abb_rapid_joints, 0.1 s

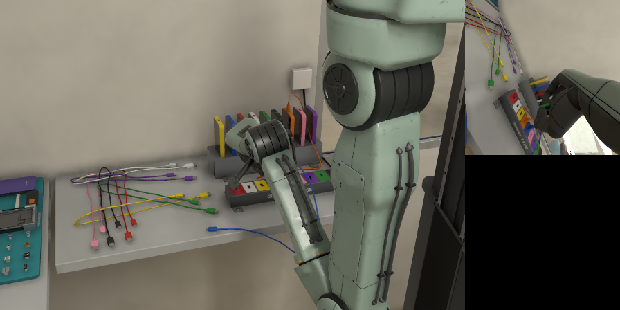R joints 62 -8 141 -21 -74 -19, 213 -434 1002, -30 -51 -80, 54 -79 30, 6, tips 22 39 129, 24 75 130, 8 53 89, -13 48 80. Torso joints 645. Camera 285 672 1612, -2 -88 -47, -100 2 -1
MoveAbsJ [62.1,-7.6,141.4,-20.5,-74.2,-18.9], vmax, fine, tool0;
g_MoveTo 5.9;
Set_thumb [22.3,38.5,128.6];
Set_index [23.7,74.5,130.4];
Set_middle [8.3,52.5,89.1];
Set_ring [-13.4,47.9,79.5];
Set_torso [645.1];

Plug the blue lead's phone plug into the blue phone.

MoveAbsJ [57.0,-4.0,140.6,-23.8,-86.0,-3.3], vmax, fine, tool0;
g_MoveTo 5.8;
Set_thumb [22.4,38.2,128.8];
Set_index [23.4,75.2,130.3];
Set_middle [8.2,52.5,89.2];
Set_ring [-13.5,47.9,79.6];
